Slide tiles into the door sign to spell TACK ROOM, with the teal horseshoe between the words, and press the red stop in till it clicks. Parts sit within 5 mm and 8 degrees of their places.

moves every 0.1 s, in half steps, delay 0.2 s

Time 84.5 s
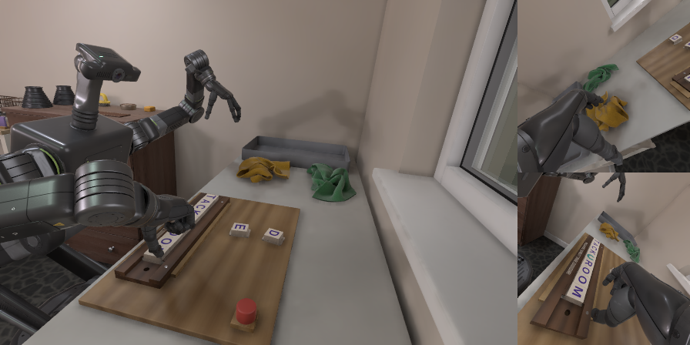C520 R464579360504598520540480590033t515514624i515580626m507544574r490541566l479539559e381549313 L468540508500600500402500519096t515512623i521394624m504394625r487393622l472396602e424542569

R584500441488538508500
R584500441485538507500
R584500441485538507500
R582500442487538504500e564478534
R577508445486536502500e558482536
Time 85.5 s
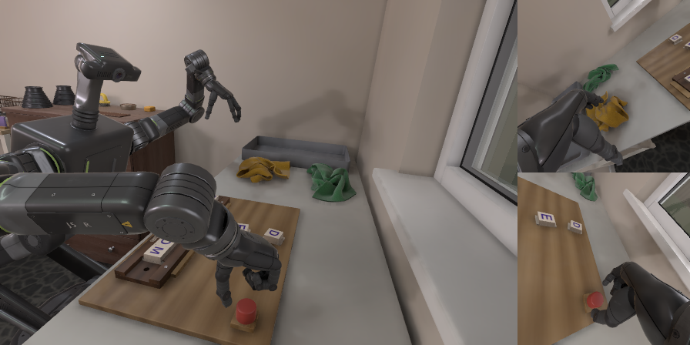C520 R500583333500600501583500556033t515514624i515580626m507544574r490541566l479539559e406543326 L468540508500600500402500519096t515512623i521394624m504394625r487393622l472396602e424542569

hold
hold
R496516501t500503500i500497500
R496532501t500508500i500491500
R496528501t500512500i500488500
Rt500508500i500495500
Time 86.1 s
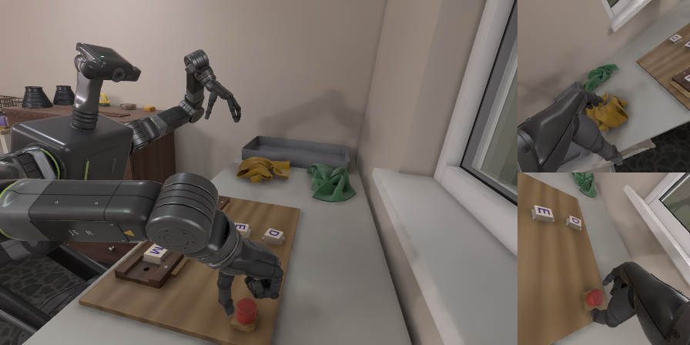C520 R501587333500600500583500556031t515515624i515578626m507544574r490541566l479539559e406545325 L468540508500600500402500519096t515512623i521394624m504394625r487393622l472396602e424542569

Rt501510498i502489497m500500499r500500499l500500499
R498494501t502523493i504476492m500500497r500500497l500500497
Rt504534486i506465485
R498494501t504537485i506464484m500500497r500500497
R498482501t504536485m500500497r500500497l501501498
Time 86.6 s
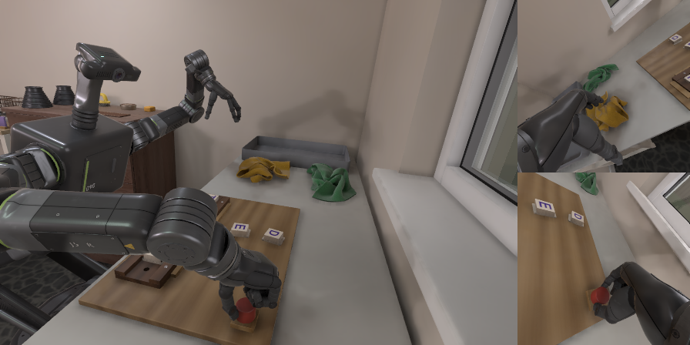C520 R501589333500600500583500556015t515525624i516568625m507544572r490540564l479539557e405545325 L468540508500600500402500519096t515512623i521394624m504394625r487393622l472396602e424542569

R494464502500504500500t503533487i506467486m500500497l501501498
R477444512500512500500t503530488i505470488m500500497r500500497l501501498
R453438524500522500500t502525491i504474491m500500497l500500498e444460478 Le500500500
R427454534498532501500t502521493i501478492m500500497r500501497l500500498e415464467
R409478544500536500500t504519494i499479493m500500497l500500498e402478463
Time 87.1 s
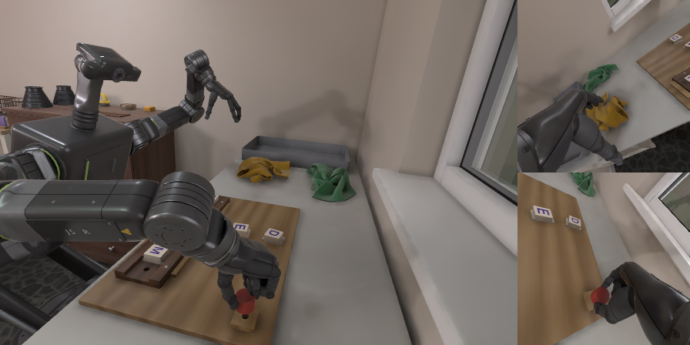C520 R498581334500600500586500552014t514527624i519568625m507544567r490540561l479541554e399540323 L468540508500600500402500519096t515512623i521394624m504394625r487393622l472396602e424542569

R400494549502538499500t504517495i503482495m500500497r500501497l500501498
R397500553503540501500t503516496i503483496m500501498
R400500554501542502500t502517495i503482495r500501498l500501499e431526476
R398498555501542502500t502519495i503480494e441534479
R400502549501540502500
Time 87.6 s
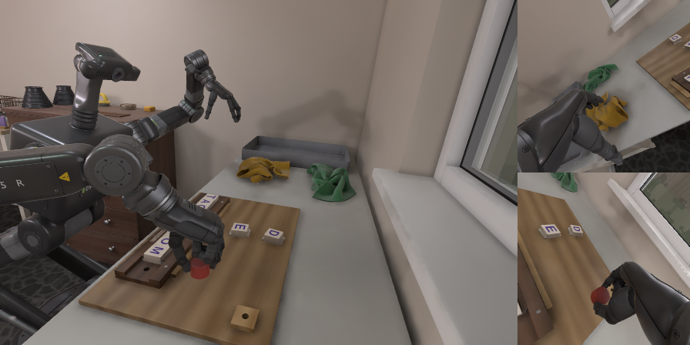C520 R474577346501600500598499520016t516525624i515568625m507545563r490541557l478541551e375539314 L468540508500600500402500519096t515512623i521394624m504394625r487393622l472396602e423542569

R407508545501536502500
R433520533501526502500e479524494
R464526518501514502500t501519495i503482495r500501499
R485522507
hold
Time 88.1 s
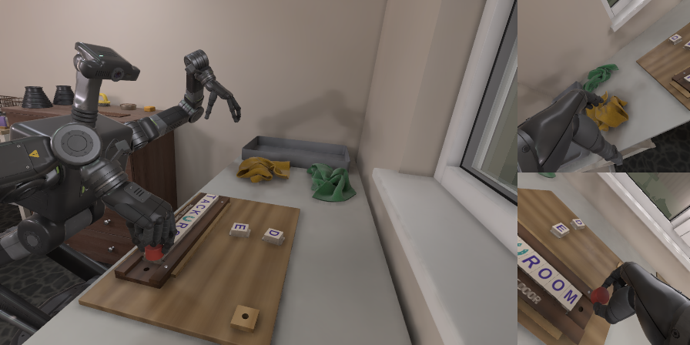C520 R453580357501600500600499490016t516525624i515568625m507545563r490542556l478542551e366547311 L467540508500600500402500519096t515512623i521394624m504394625r487393622l472396602e424542569

Rt502517495
hold
hold
R491504505
R484512508
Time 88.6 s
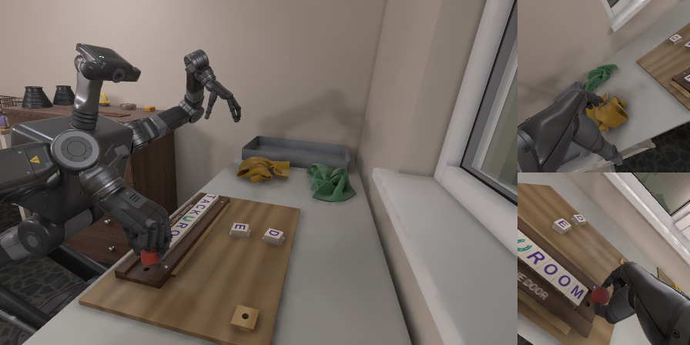C520 R452582357500600501599500489016t516525624i515568625m507545563r490543556l478542551e366547311 L468540508500600500402500519096t515512623i521394624m504394625r487393622l472396602e424542569

R481516506
R487514504
R490514503
R494512502
R498512501
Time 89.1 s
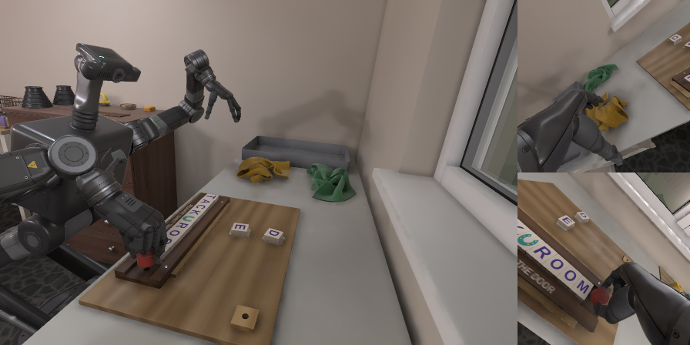C520 R449586359500600501599500490016t516525624i515568625m507545563r490543556l478542551e364549311 L468540508500600500402500519096t515512623i521394624m504394625r487393622l472396602e424542569

R498510501
R498510501
R498508501
hold
R498500501t501518495
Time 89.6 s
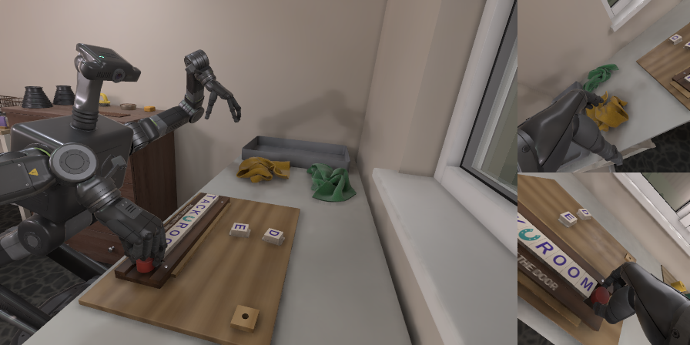C520 R449589359500600501599500490016t516525624i515568625m507545563r490543556l478542551e363550310 L468540508500600500402500519096t515512623i521394624m504394625r487393622l472396602e424542569

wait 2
Rt500509498i501491498
Rt501500500i500499500
Rt500499500i500501500
Rt500499500i500501500
Rt500498500i500502500
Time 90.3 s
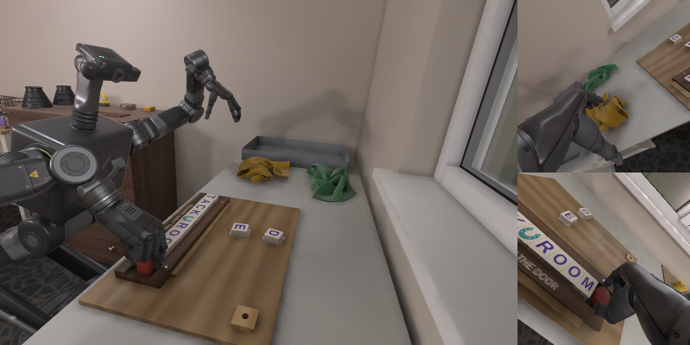C520 R449589359500600501599500490018t515524624i515570625m507545563r490543556l478542551e363550310 L468540508500600500402500519096t515512623i521394624m504394625r487393622l472396602e424542569

Rt500497500i500502500
Rt500490500i500509500m500499504r500499504l501498502
Rt500488501m500499506l501497503
Rt500486501i501510500m500500506r500498507l500498505
Rt500485501i501511500m499500506l500499504
Rt500484501i500511500m499499505r500500504
Rt499483501i499512501m500499504r500500502l501500502
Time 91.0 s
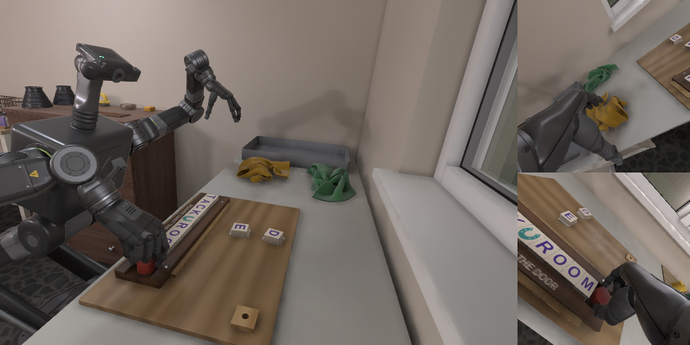C520 R449589359500600501599500490021t515522624i516573625m507544569r490541561l478539555e363550310 L468540508500600500402500519096t515512623i521394624m504394625r487393622l472396602e424542569

Rt499482501i499513501m500500502r500500502
Rt499480501l500500502
Rt500479500i499515500r500500502
Rt500488499i499505500r500499501
Rt500502500i499498500
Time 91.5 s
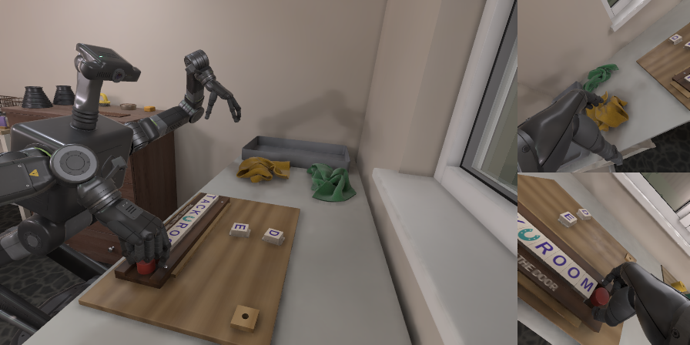C520 R449589359500600501599500490040t515508625i515584625m506544574r490541565l479539558e363550310 L468540508500600500402500519096t515512623i521394624m504394625r487393622l472396602e424542569

Rt500512500i500495500l501500501
Rt500513500i500495500
Ri500495500
Rt500504500i500495500
R497504499t500504500
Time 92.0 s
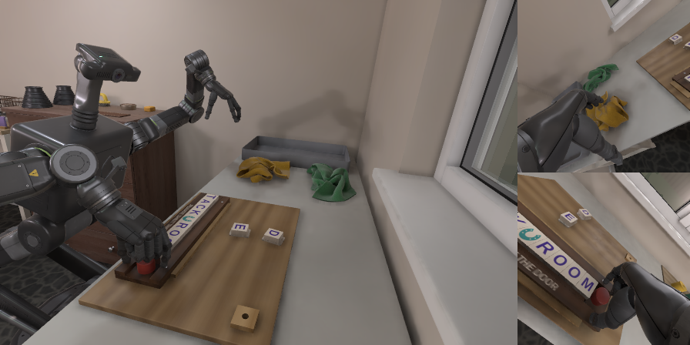C520 R449589359500600501599500490038t515510624i515583625m506544574r490540566l479539560e363550310 L468540508500600500402500519096t515512623i521394624m504394625r487393622l472396602e424542569

Rt501509500i501490500l500500499
Rt502524496i503476496m500500497r500500497l500500498
Rt503536491i504464490l500500497
Rt502526493i503476493m500500497r500500497l501500497
R498492501t499489502i499513502m500500502r500500502l500500502
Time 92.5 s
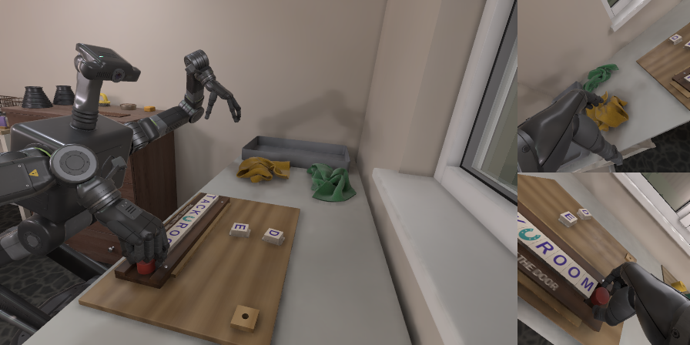C520 R449589359500600501599500490015t516525623i516567624m506544572r490540564l479539558e363550310 L468540508500600500402500519096t515512623i521394624m504394625r487393622l472396602e424542569

R497478499t499486502i500515502r500500502l500500502
R508468499t499485501i499516501l500500503
R523468499t500494500i500505500m500500501r500501501
R535478497t500501500i500498500m500500501
R535490497i500496500
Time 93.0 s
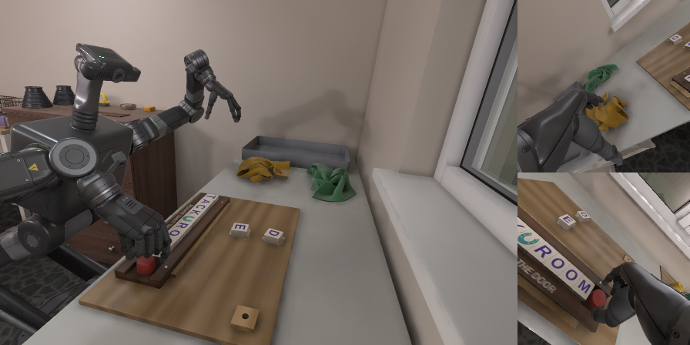C520 R451585359500600501599500490036t515512624i515583625m506544574r490540565l479539560e366548311 L467540508500600500402500519096t515512623i521394624m504394625r487393622l472396602e424542569

R525498498i500497500
R513498500t500501500
R502498499
hold
hold
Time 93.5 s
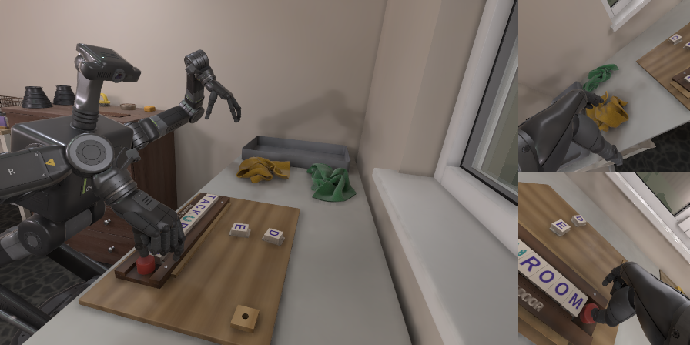C520 R457584358500600501599500490031t515515625i515579626m506544574r490541566l479539560e370546312 L468540508500600500402500519096t515512623i521394624m504394625r487393622l472396602e424542569

R498506501
R498512501
R498516501
R497518499t500501500e498498501
R497524499
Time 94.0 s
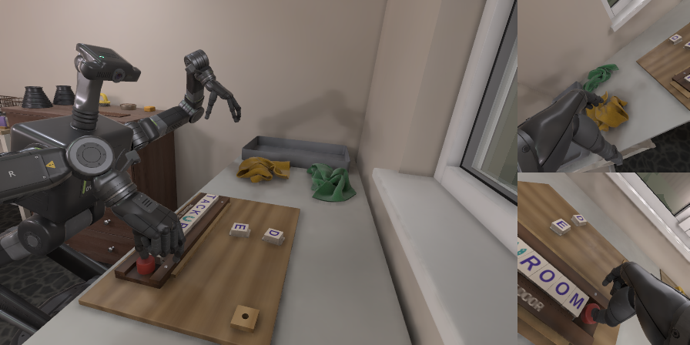C520 R457585358500600501599500490032t515514624i515579626m506544574r490541566l479539560e370546312 L467540508500600500402500519096t515512623i521394624m504394625r487393622l472396602e424542569

R497526499
R497528497
R497530497
Rt502502501
hold
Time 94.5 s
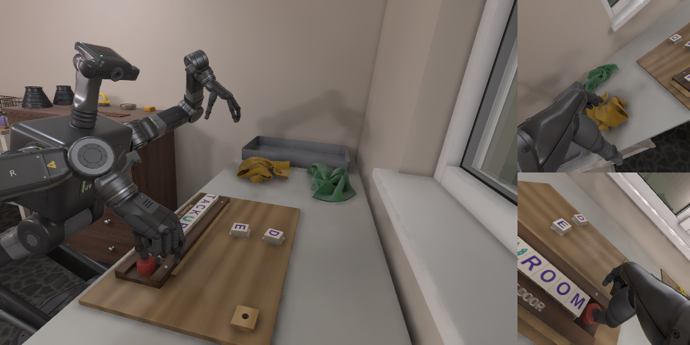C520 R457585359500600501599501490032t514514624i515579626m506544574r490541566l479539560e370545312 L467540509500600500402500519096t515512623i521394624m504394625r487393622l472396602e424542569

Rt503502501
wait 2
R497512497t503500501i500501500
R497492497
R496458495499496496500t503499501
R492422490498492494500
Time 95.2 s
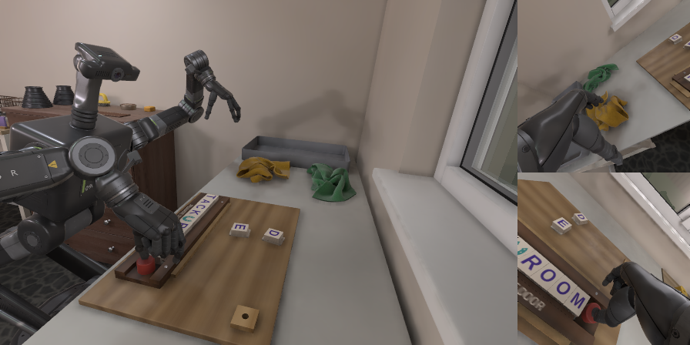C520 R457585358498600501599502490031t515515625i515579626m506544574r490541566l479539560e370545312 L468540508500600500402500519096t515512623i521394624m504394625r487393622l472396602e424542569

R481408473499488496500t499499500
R469416451499484498500
R464430436500482500500
R464444436500484500500t499500499
R473460450500488500500e482520495
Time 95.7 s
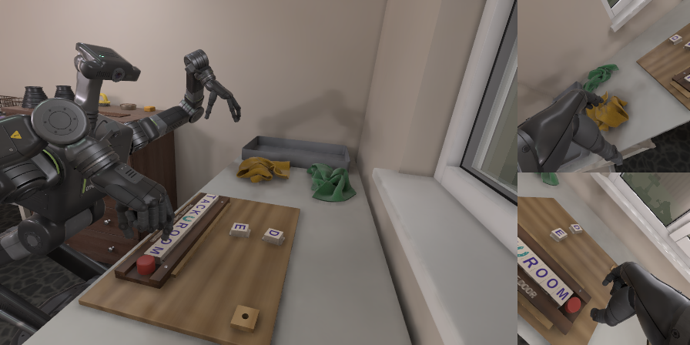C520 R451565349500600500600500501033t516514625i515579626m506544574r490541566l479539560e364546311 L467539508500600500402500519096t515512623i521394624m504394625r487393622l472396602e423542569

R481472466e493514498
R489486485
R496492495500498500500
R498498501
hold
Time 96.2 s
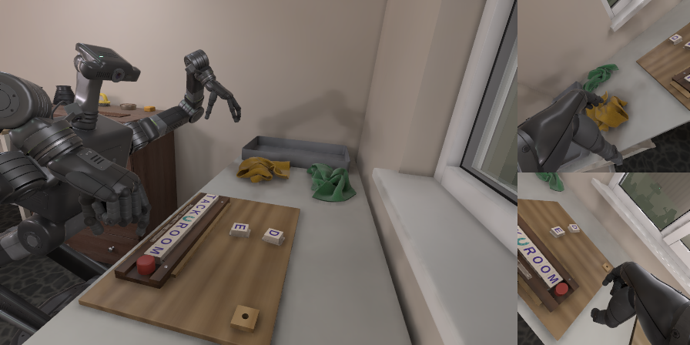C520 R447559341500600500600500507032t515514624i515579626m506544574r490541566l479539560e361549311 L468540508500600500402500519096t515512623i521394624m504394625r487393622l472396602e424542569

hold
hold
hold
hold
hold
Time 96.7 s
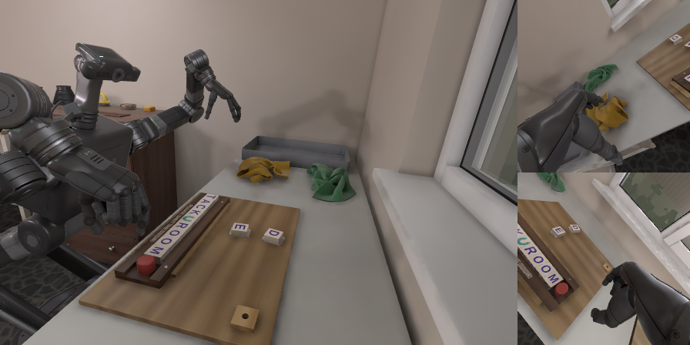C520 R447559341500600501600500507033t515514624i515579626m506544574r490541566l479539560e361549311 L468540508500600500402500519096t515512623i521394624m504394625r487393622l472396602e424542569

hold
hold
hold
hold
hold
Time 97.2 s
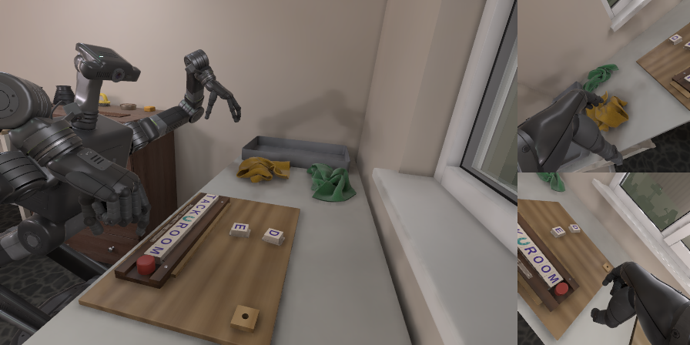C520 R447559341500600501600500507033t515514624i515579626m506544574r490541566l479539560e361549311 L468540508500600500402500519096t515512623i521394624m504394625r487393622l472396602e424542569

done
